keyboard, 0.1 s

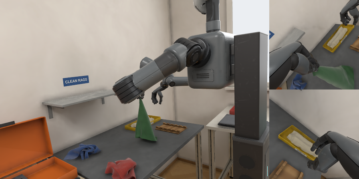R 156 302 1408, 1 100 0, -77 1 64, 28, tips 17 24 123, 26 69 125, 6 68 124, -15 69 121. L 28 194 1117, 0 100 2, 54 2 -84, 0, tips 14 -42 124, 23 -47 124, 6 -52 126, -13 -47 121. Base. Camera 502, -1 13 99, 100 8 0

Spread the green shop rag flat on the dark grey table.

R> x1 L> a8 f12 s11
